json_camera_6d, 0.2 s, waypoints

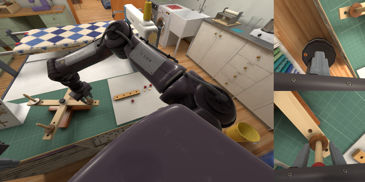R -328 56 614, -1 58 81, 50 -70 51, 42. L -419 245 307, -1 58 81, 27 -78 56, 0. Base. Head -44 54. Camera 657, 0 -59 -81
{"right": {"position": [-0.328, 0.056, 0.614], "rotation": [-0.869, -0.407, 0.283, 0.496, -0.705, 0.508], "gripper": 0.042}, "left": {"position": [-0.419, 0.245, 0.307], "rotation": [-0.962, -0.226, 0.156, 0.275, -0.780, 0.563], "gripper": 0.000}, "base": [0.000, 0.000, 0.000], "head": [-0.764, 0.943]}

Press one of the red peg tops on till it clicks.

{"right": {"position": [-0.327, 0.063, 0.622], "rotation": [-0.869, -0.405, 0.284, 0.495, -0.705, 0.508], "gripper": 0.042}, "left": {"position": [-0.419, 0.245, 0.307], "rotation": [-0.962, -0.226, 0.156, 0.275, -0.780, 0.563], "gripper": 0.000}, "base": [0.000, 0.000, 0.000], "head": [-0.763, 0.943]}
